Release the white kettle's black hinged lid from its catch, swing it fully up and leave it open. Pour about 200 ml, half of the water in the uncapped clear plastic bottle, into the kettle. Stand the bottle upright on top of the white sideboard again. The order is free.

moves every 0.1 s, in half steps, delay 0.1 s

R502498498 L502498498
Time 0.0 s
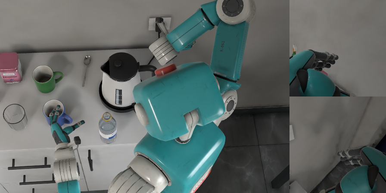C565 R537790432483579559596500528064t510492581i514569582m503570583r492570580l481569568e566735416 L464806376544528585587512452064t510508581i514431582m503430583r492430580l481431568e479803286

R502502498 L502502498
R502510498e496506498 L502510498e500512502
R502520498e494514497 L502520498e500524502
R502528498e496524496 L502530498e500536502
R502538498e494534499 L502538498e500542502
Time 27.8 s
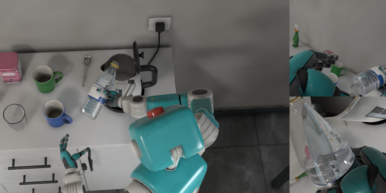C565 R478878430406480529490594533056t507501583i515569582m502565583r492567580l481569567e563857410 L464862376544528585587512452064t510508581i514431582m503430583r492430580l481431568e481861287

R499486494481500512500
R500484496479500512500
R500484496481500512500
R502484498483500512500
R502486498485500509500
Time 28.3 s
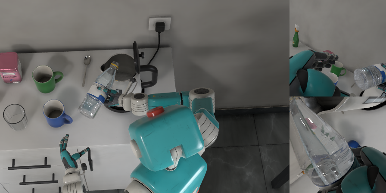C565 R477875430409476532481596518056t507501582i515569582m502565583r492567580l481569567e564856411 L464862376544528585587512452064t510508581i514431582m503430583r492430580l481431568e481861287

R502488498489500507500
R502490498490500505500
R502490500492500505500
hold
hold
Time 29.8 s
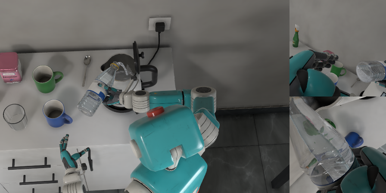C565 R478872430410474535475596509056t508501583i515569582m502565583r492566580l481569567e564856411 L464862376544528585587512452064t510508581i514431582m503430583r492430580l481431568e481861287

R502504496506500495500
R502510496513500491500
R502514498521500488500
R502516500527500485500
R504518502530500481500
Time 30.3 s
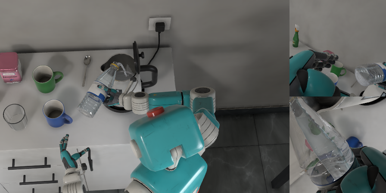C565 R478876430408477531483596523056t508501583i515569582m502565583r492566580l481569567e563857411 L464862376544528585587512452064t510508581i514431582m503430583r492430580l481431568e481861287

R504518502530500481500
R504516504528500481500
R504510504527500483500
R504504502517500490500
hold
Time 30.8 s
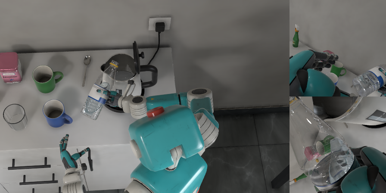C565 R478879431405484527498589545056t507501582i515569582m502565583r492566580l481569567e562857410 L464862376544528585587512452064t510508581i514431582m503430583r492430580l481431568e481861287

hold
R502498498
hold
hold
hold
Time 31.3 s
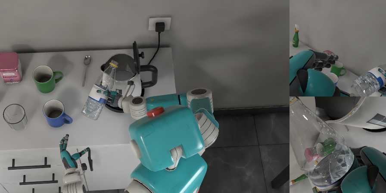C565 R478880431405484527498589545056t507501582i515569582m502565583r492566580l481569567e562857410 L464862376544528585587512452064t510508581i514431582m503430583r492430580l481431568e481861287

R502498498
hold
hold
hold
hold
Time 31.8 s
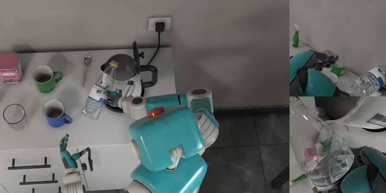C565 R478880431405484527498589545056t507501582i515569582m502565583r492566580l481569567e562857410 L464862376544528585587512452064t510508581i514431582m503430583r492430580l481431568e481861287

hold
R502498498
hold
hold
hold
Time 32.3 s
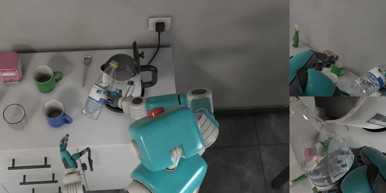C565 R478880431405484527498589545056t507501582i515569582m502565583r492566580l481569567e562857410 L464862376544528585587512452064t510508581i514431582m503430583r492430580l481431568e481861287

hold
hold
hold
hold
hold
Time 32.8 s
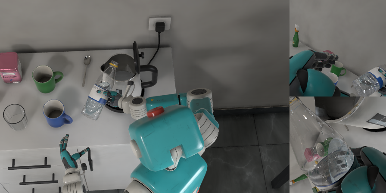C565 R478880431405484527498589545056t507501582i515569582m502565583r492566580l481569567e562857410 L464862376544528585587512452064t510508581i514431582m503430583r492430580l481431568e481861287

hold
hold
hold
R502494496489504509500
R502490496477508516500
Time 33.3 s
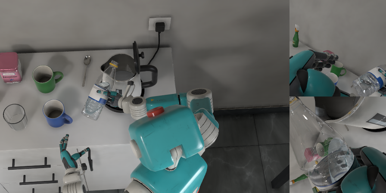C565 R478880431405484527497590545056t507501582i515569582m502565583r492566580l481569567e562858410 L464862376544528585587512452064t510508581i514431582m503430583r492430580l481431568e481861287

R499488494474506519500
R499484494472502519500
R499482494472500519500
R500482496473500517500
R500484496477500514500
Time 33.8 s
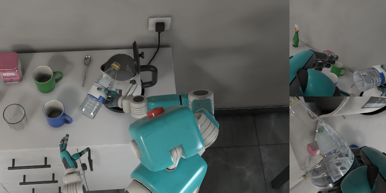C565 R478876430410476535483596522056t507501582i515569582m502565583r492566580l481569567e563857410 L464862376544528585587512452064t510508581i514431582m503430583r492430580l481431568e481861287

R502484498481500512500
R502486498485500509500
R502490498489500507500
R502494498
hold
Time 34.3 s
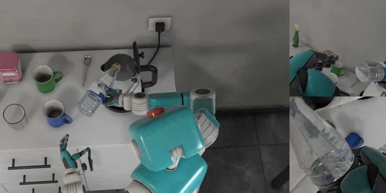C565 R478873430412473539474596508056t508501583i514569582m502565583r492566580l481569567e564857410 L464862376544528585587512452064t510508581i514431582m503430583r492430580l481431568e481861287

hold
hold
R502502498508500495500
R502508498513500491500
R502514500521500488500
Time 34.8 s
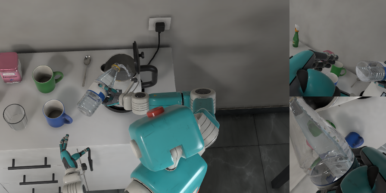C565 R478874430411474538477597512056t508501583i514569582m502565583r492566580l481569567e564857410 L464862376544528585587512452064t510508581i514431582m503430583r492430580l481431568e481861287

R502518500527500483500
R504516502528500481500
R504514502528500481500
R504512504529500483500
R504510504525500486500
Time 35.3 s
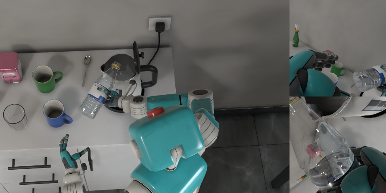C565 R478878430408480532491594534056t508501582i515569582m502565583r492566580l481569567e562858410 L464862376544528585587512452064t510508581i514431582m503430583r492430580l481431568e481861287

R504506502515500491500
hold
hold
hold
hold
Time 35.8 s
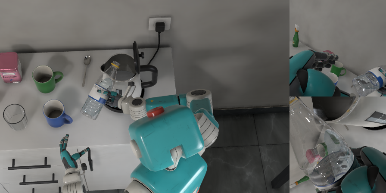C565 R478880431406482530497590543056t507501582i515569582m502565583r492566580l481569567e562858410 L464862376544528585587512452064t510508581i514431582m503430583r492430580l481431568e481861287

hold
hold
hold
hold
hold
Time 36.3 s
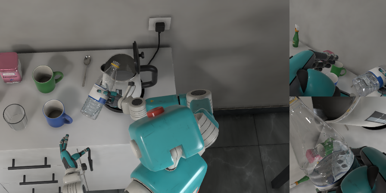C565 R478879431406482530497590543056t507501582i515569582m502565583r492566580l481569567e562858410 L464862376544528585587512452064t510508581i514431582m503430583r492430580l481431568e481861287

hold
hold
hold
hold
hold
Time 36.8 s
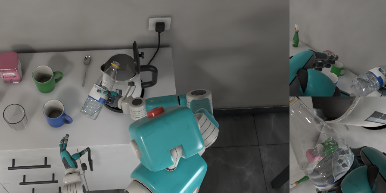C565 R478879431406482530497590543056t507501582i515569582m502565583r492566580l481569567e562858410 L464862376544528585587512452064t510508581i514431582m503430583r492430580l481431568e481861287

hold
hold
hold
R502502496510500495500
R499506494521502488500
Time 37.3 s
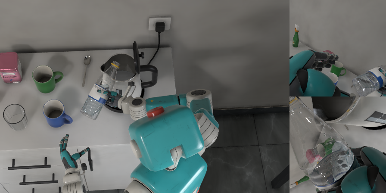C565 R478880431406483530498589545056t507501582i515569582m502565583r492566580l481569567e561858409 L464862376544528585587512452064t510508581i514431582m503430583r492430580l481431568e481861287

R497510492527502483500
R497512492531502483500
R497512492532500481500
R497512490534500481500e483514486
R497516488534500481500
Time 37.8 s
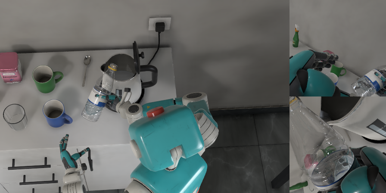C565 R477883429404490527512572568056t507501582i515569582m502565583r492566580l481569567e558861407 L464862376544528585587512452064t510508581i514431582m503430583r492430580l481431568e481861287

R501520486532498481500
R506524479532494481500
R510530475533492483500
R514534473533490483500
R517534470533488485500
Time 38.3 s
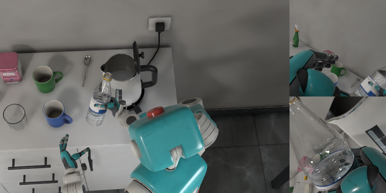C565 R478890424402499522518548586056t507501582i515569582m502565583r492566580l481569567e556864403 L464862376544528585587512452064t510508581i514431582m503430583r492430580l481431568e481861287

R517534472531488485500
R517532472529490487500
R514528475527490487500
R514526477523490488500
R512528481521492490500
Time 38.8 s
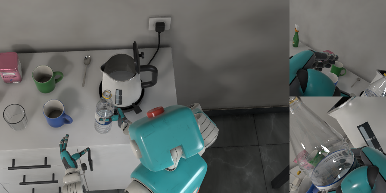C565 R482900416401508512513519597056t507501582i514569582m502565583r491566580l481569567e556866399 L464862376544528585587512452064t510508581i514431582m503430583r492430580l481431568e481861287

R512530481519492490500
R511534485517494492500
R507538487514496495500
R505536491508496495500
R504532496
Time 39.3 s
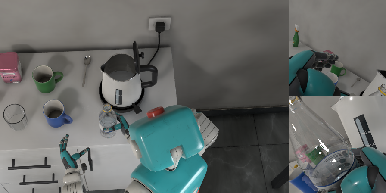C565 R484909413401513508509505600056t507501582i514569582m502564583r491566580l481569567e552869395 L464862376544528585587512452064t510508581i514431582m503430583r492430580l481431568e481861287

R504526500
R502518500
hold
hold
hold
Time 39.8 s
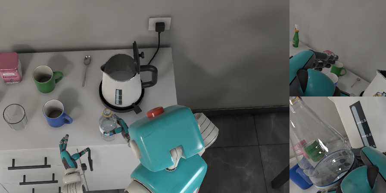C565 R484914413401513507508504600056t507501582i514569582m502564583r491566580l481569567e548870392 L463862376544528585587512452064t510508581i514431582m503430583r492430580l481431568e481861287

R504500500502500500500
Rt502529497i500484503m501490500
Rt500510500i500495501m500497500r500499500
Rt499499500i500501500m500501500r500501500l500501499
Rt500498500i500503499m500503500r500504500l500503498
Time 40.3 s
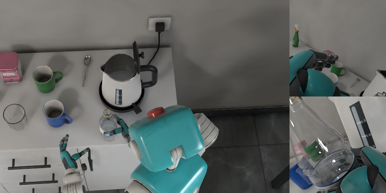C565 R484914413401514507508503600059t507498582i515569582m502565583r491566580l481569567e548870392 L463862376544528585587512452064t510508581i514431582m503430583r492430580l481431568e481861287

Rt500497500i500504498m500505500r500505499l500505496
Rt501491497i499510493m500514494r500513494l499511491
Rt501487493i499511491l499508493
Rt501487492i499510491l500503498
Rt501494496i500501498l501498502
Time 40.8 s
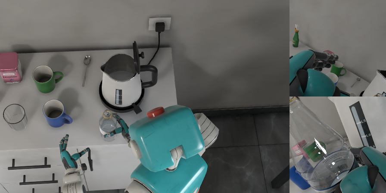C565 R484914413401514507508503600064t508484577i514582575m502578578r491579575l480580558e548870392 L463862376544528585587512452064t510508581i514431582m503430583r492430580l481431568e481861287

Rt504500500i500497502
R502498500
Rt501502501
R504498500t499501500
R520494498
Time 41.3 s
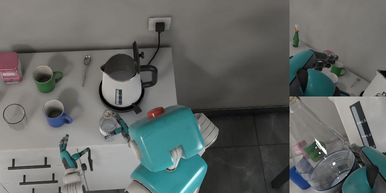C565 R484914413401514507508503600064t510482576i514580576m502580577r491580574l481577561e548870392 L463862376544528585587512452064t510508581i514431582m503430583r492430580l481431568e481861287

R540488496
R562482494
R574476495
R576470495
R570466495
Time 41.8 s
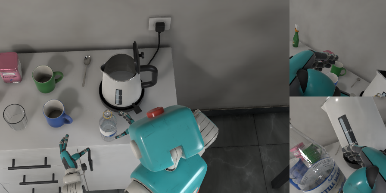C565 R499909411401514508508504600064t510482576i514580576m502580577r491580574l481577561e564867397 L464862376544528585587512452064t510508581i514431582m503430583r492430580l481431568e481861287

R558468495
R544476496
R524486498
hold
hold
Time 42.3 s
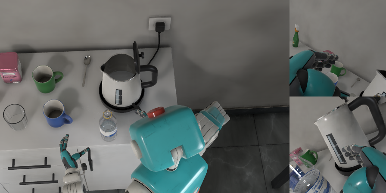C565 R509904411401514507508504600064t510482576i514580576m502580577r491580574l481577561e573862400 L464862376544528585587512452064t510508581i514431582m503430583r492430580l481431568e481861287

hold
hold
hold
hold
hold
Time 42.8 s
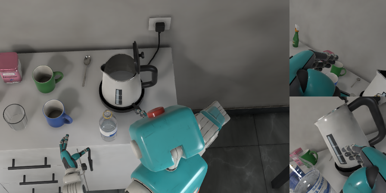C565 R508904411401514507508503600064t510482576i514580576m502580577r491580574l481577561e573862400 L464862376544528585587512452064t510508581i514431582m503430583r492430580l481431568e481861287

hold
hold
hold
hold
hold
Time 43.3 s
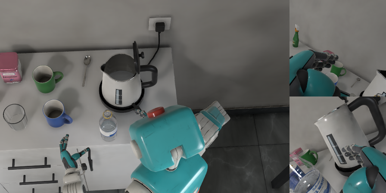C565 R508904411401514507508503600064t510482576i514580576m502580577r491580574l481577561e573862400 L464862376544528585587512452064t510508581i514431582m503430583r492430580l481431568e481861287

hold
hold
hold
hold
hold
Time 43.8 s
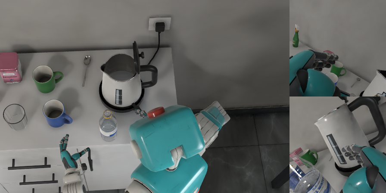C565 R508904411401514507508503600064t510482576i514580576m502580577r491580574l481577561e573862400 L464862376544528585587512452064t510508581i514431582m503430583r492430580l481431568e481861287

done
